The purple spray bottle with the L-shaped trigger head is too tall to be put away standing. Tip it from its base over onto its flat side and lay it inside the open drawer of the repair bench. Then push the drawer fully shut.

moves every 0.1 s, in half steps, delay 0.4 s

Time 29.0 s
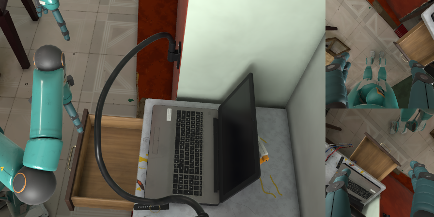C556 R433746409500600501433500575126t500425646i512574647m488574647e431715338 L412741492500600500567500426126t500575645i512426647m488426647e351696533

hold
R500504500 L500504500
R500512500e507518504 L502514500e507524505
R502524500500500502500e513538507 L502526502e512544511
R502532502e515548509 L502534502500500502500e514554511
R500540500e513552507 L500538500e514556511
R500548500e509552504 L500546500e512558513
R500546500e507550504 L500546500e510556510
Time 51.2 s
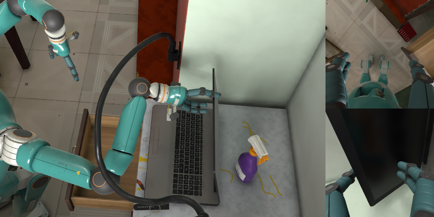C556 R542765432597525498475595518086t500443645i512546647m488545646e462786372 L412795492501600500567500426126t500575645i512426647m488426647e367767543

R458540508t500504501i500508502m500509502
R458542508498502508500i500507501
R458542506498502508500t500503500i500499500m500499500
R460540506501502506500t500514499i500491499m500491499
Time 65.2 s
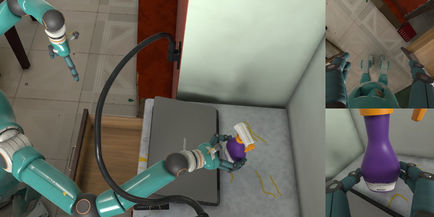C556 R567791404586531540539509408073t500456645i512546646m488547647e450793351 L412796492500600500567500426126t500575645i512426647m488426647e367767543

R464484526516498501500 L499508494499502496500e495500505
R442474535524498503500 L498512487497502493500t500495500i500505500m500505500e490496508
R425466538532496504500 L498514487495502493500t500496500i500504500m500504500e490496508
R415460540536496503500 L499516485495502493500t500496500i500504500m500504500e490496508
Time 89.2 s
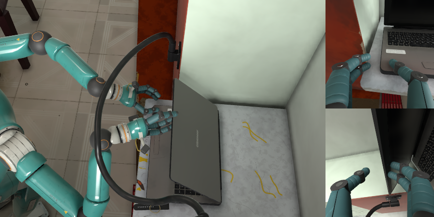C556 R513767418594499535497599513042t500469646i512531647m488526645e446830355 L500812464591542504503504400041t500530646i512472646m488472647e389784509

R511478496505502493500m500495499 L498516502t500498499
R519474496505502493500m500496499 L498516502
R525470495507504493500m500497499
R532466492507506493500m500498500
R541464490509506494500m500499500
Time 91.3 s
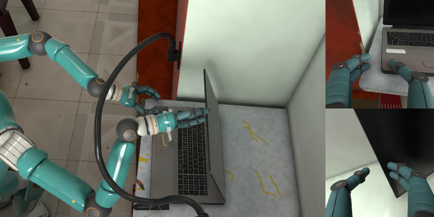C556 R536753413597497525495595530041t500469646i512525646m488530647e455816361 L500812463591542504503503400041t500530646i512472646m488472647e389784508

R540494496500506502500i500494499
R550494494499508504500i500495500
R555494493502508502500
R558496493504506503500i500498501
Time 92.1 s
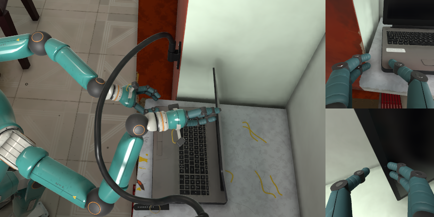C556 R544751412598500520493594532041t500469646i512524645m488530647e457809363 L500812464591542504503503400039t500528645i512472646m488472647e389784508

R561510502505508507500i500505503
R561512502502508509500i500506503 Lt500497499
R561512500500508510500i500509503
R558514497498506512500i500510503
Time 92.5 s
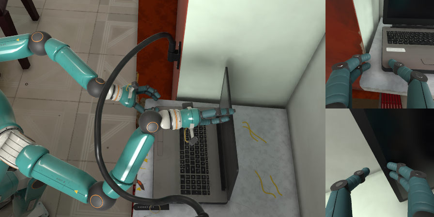C556 R555750412599502516492593537041t500469646i512524645m488530647e459802366 L500812464591542504503503400039t500528645i512472646m488472647e389784508

R550516494496506511500i500511504 Lt500498499
R542516496494504509500i500512504
R533516496495502507500i500512504 Lt500499500
R527514499i500512503
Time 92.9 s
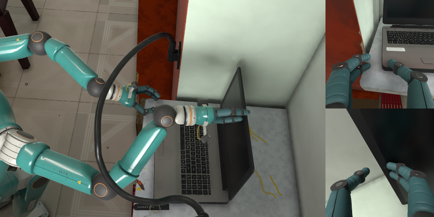C556 R565750411599509510488591540040t500469646i512523645m488530647e463795373 L500812464591542504503503400038t500527645i512472646m488472647e389784508

R522514500497500504500 Lt500500501
Ri500511502
Ri500512502 Lt500501500
hold
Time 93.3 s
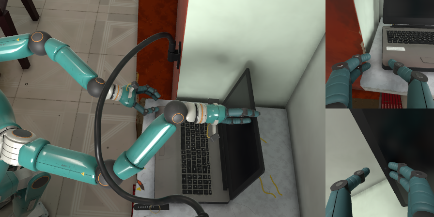C556 R572751410598516508482591538042t500469646i512527646m488530647e465792380 L500812464591542504503504400038t500527645i512472646m488472647e389784508

Ri500512502 Lt500502500
R510514502t500496500i500515502m500504500 L500514500
R499514504497502504500t500492500i500521501m500508500 L498502500t500503500
R488512508496504507500i500522500m500508500 L496488499
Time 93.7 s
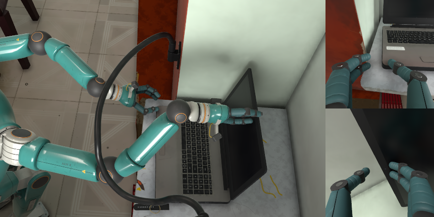C556 R573752410598518508480591537043t500469646i512529647m488530647e466791381 L500812464591542505503504400038t500527645i512472646m488472647e389784509

R473508511496504511500 L486472499t500503501
R458504514495504513500i500497499 L476458499t500505500i500496500m500496500
R449504518497504514500i500489499 L462458496t500510500i500490500m500490500
R446508524497506516500i500488500 L450462496
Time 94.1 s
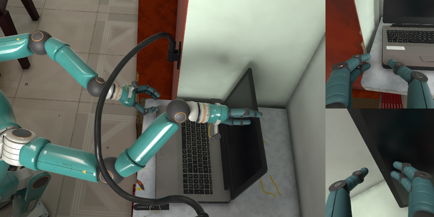C556 R572753411598521506479591537057t500464646i512542648m488534647e465791381 L499812464590543505503504400039t500528645i512472646m488472647e389784509

R444508526495506515500i500493500 L439466498
R444506527495504513500 L433472497
R446506524497502514500 L435478497
R453506519498502512500e498484498 L443486499
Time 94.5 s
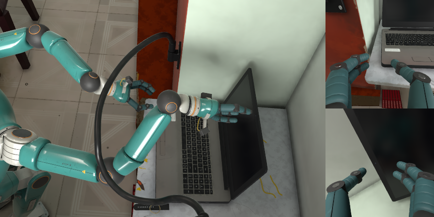C556 R562755415595532502470589535061t500461646i512541647m488538647e465789381 L491802464590543505503505400055t500537645i512465646m488465647e386777515

R460506516498502510500e496480491 L453490499
R467504510499502506500e497486493 L464492499
R482502507499502504500 L480496500
L494500499
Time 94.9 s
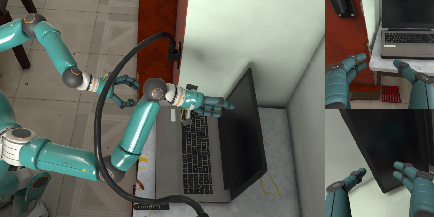C556 R550756420591540499462586534060t500461646i512539647m488538647e465788381 L477797463590543505503505400060t500539645i512463646m488462647e382772522

hold
hold
hold
R500502500
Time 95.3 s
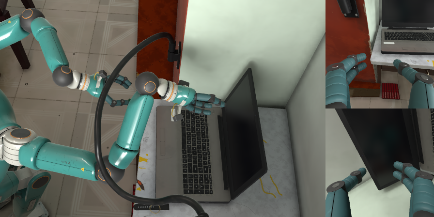C556 R545757422590543497460585534060t500461646i512539647m488538647e465786380 L472796463590543505503505400060t500539645i512462646m488462647e381771524

hold
hold
hold
hold
hold
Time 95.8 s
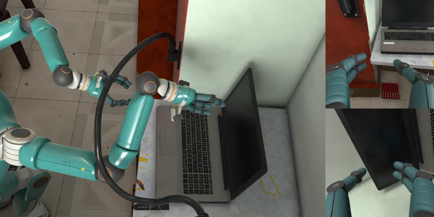C556 R545757422590543497460585534060t500461646i512539647m488538647e465786381 L472796463590543505503505400060t500539645i512462646m488462647e381771524

hold
hold
hold
hold
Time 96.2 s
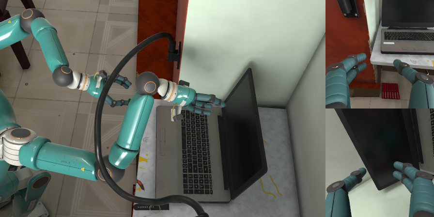C556 R545757422590543497460585534060t500461646i512539647m488538647e465786380 L472796463590543505503505400060t500539645i512462646m488462647e381771524

hold
hold
hold
hold
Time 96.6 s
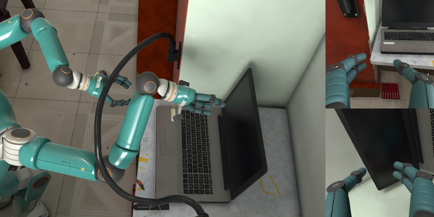C556 R545757422590543497460585534060t500461646i512539647m488538647e465786380 L472796463590543505503505400060t500539645i512462646m488462647e381771524

done
